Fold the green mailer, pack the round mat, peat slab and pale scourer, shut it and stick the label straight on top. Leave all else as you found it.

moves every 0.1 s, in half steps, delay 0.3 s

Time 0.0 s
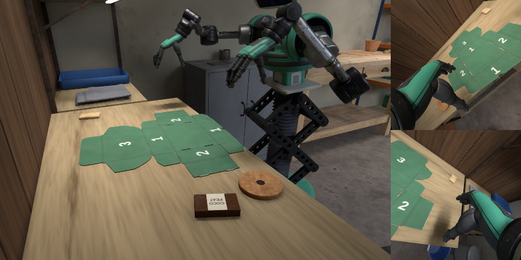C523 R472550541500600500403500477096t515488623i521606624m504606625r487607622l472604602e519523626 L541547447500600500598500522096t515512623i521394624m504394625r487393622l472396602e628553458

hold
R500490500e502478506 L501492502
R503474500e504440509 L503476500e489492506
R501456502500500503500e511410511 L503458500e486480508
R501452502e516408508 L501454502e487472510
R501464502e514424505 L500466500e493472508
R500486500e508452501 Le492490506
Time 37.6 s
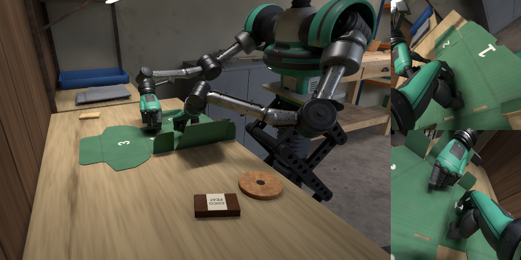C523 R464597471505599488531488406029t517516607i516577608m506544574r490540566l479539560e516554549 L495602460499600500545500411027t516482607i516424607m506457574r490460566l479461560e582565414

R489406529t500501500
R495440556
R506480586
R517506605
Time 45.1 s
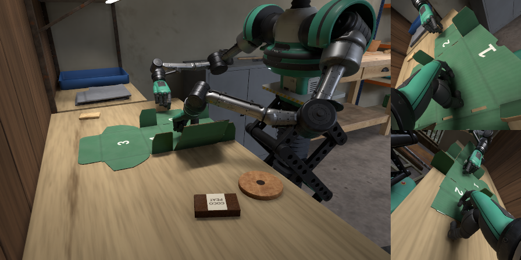C523 R468599531504599488531487406028t516517607i516576608m506544574r490540566l479539560e529556593 L494602459500600499545499411024t515481606i517428606m506456573r490460565l479460558e581566414

R516516452498498497500
R514504462484498492500
R509490478469498489500t501502500
R508476484459500486500t501505499
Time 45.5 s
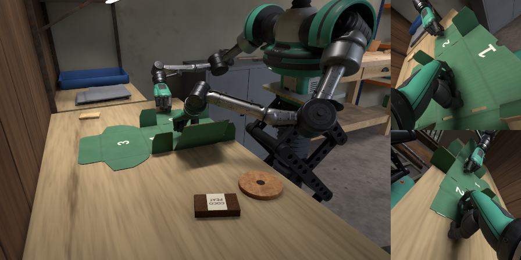C523 R469601528503599489531488406028t515517606i516576608m506544574r490540566l479539560e529557591 L494602459499600499545499411024t515481606i517427606m506456573r490460565l479460558e581565414

R508462481458500484500t502507498
R506450478458498484500t501509496
R506444475460498488500t500509496
R508440468470500490500t499509496
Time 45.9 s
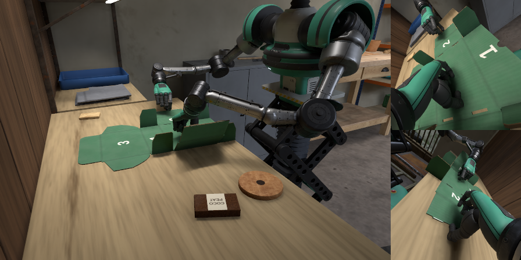C523 R470597525509595471529469409034t516512609i516576608m506544574r490540566l479539560e531559590 L494602459500600499545499411025t515481606i517427606m506456573r490460565l479460558e581566414

R512438463482500493500
R515436453496498498500
R517434449507498502500t500497501
R521442441516500505500t500496502
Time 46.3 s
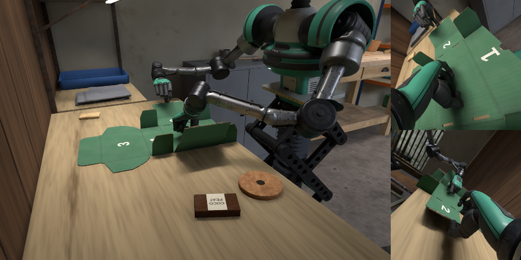C523 R472585520516585451527448419024t517521605i516576608m506544574r490540566l479539560e531561588 L494602459499600499545499411024t515481606i517427606m506456573r490460565l479460558e582566414

R522450433522500506500t500496502
R524462426525500506500
R526472422526500508500
R529484420527500509500
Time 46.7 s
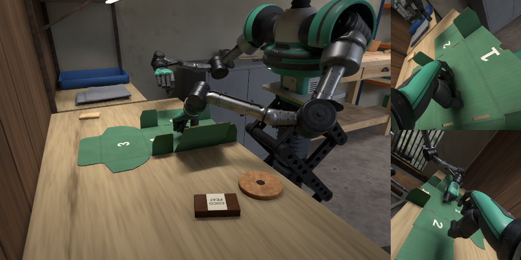C523 R476574510515589457528454416026t516519606i516576608m506544574r490540566l479539560e530560588 L494602459499600499545500411024t515481606i517427606m506456573r490460565l479460558e582566414

R530494417527500509500
R530506414527500509500
R530518414526500508500
R528530421516500505500
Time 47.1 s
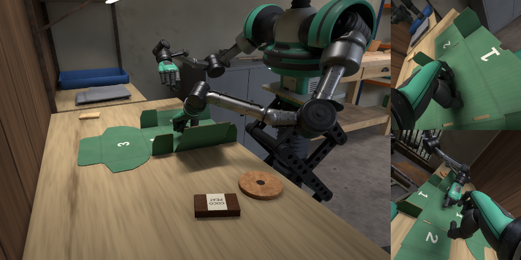C523 R482569495509596474530472409027t516518607i516576608m506544574r490540566l479539560e524558582 L494602459499600499545499411024t515481606i517427606m506456573r490460565l479460558e581566414

R523530435507500502500
R504492479
R487450525e487476515
R476438551
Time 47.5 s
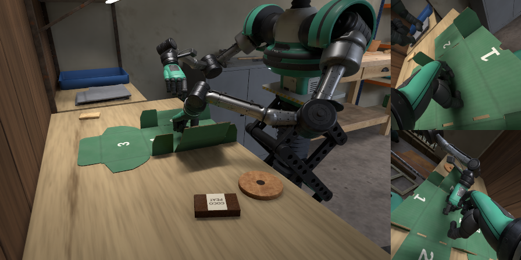C523 R488573479504599489531488406027t516518607i516576608m506544574r490540566l479539560e519556571 L494602459499600499545500411024t515481606i517427606m506456573r490460565l479460558e581566414

R479456554
R478468550
R478472547
R483482531
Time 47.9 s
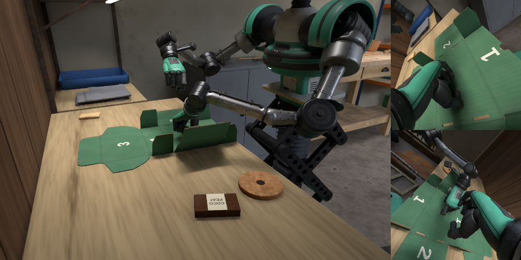C523 R487565483504599488531488406027t516518607i516576608m506544574r490540566l479539560e517553572 L494602459499600499545499411024t515481606i517427606m506456573r490460565l479460558e582565414

R493494513
hold
hold
R482508539
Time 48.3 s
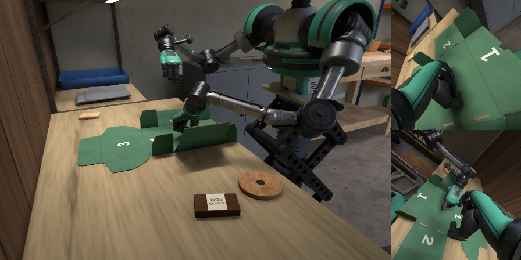C523 R484560491504599488531488406027t516518607i516576608m506544574r490540566l479539560e517551577 L494602459499600499545499411024t515481606i517427606m506456573r490460565l479460558e582565414

R466512581
R456514607499502498500
R457514606
R458516603
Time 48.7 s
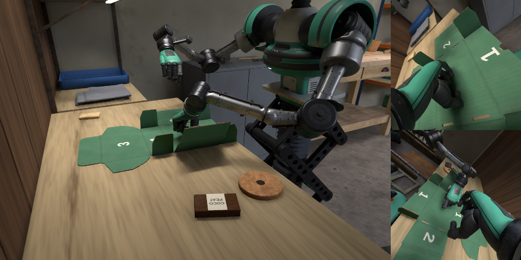C523 R483560493504599489531488406027t516518607i516576608m506544574r490540566l479539560e517551578 L494602459499600499545500411024t515481606i517427606m506456573r490460565l479460558e581565414

R461520598
R466536584
R473556566503502500500
R481580545
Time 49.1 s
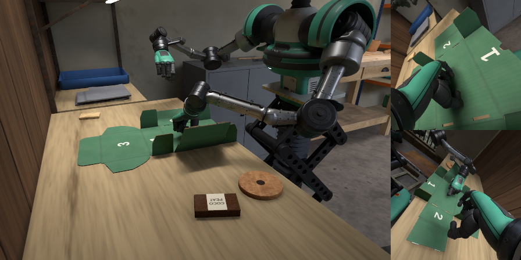C523 R474563517504599488531487406027t516518607i516576608m506544574r490540566l479539560e521549589 L494602459499600499545500411024t515481606i517427606m506456573r490460565l479460558e582565414

R488598527
R492610516500500500500
R493610510
R496590505
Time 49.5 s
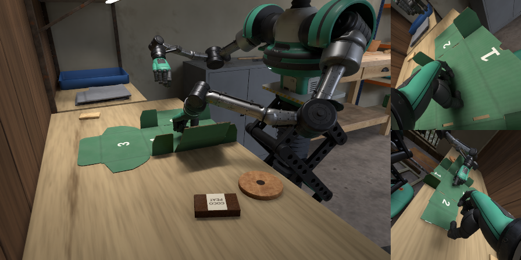C523 R470575529504599489530488405027t516518607i516576608m506544574r490540566l479539560e525549595 L494602459499600499545500411024t515481606i517427606m506456573r490460565l479460558e582565414

R499568498
R500550493
R500542493
R501532492
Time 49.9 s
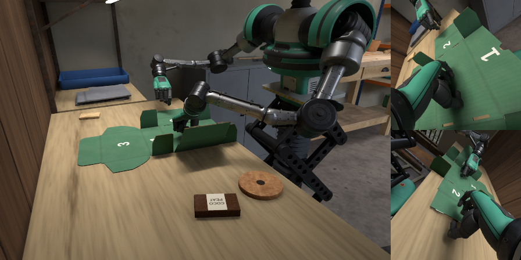C523 R469594530504599488530487405027t516518607i516576608m506544574r490540566l479539560e529555594 L494602459499600499545499411024t515481606i517427606m506456573r490460565l479460558e582565414

R503524485
R512518466
R518514448498500497500
R516502458484500492500t500499500
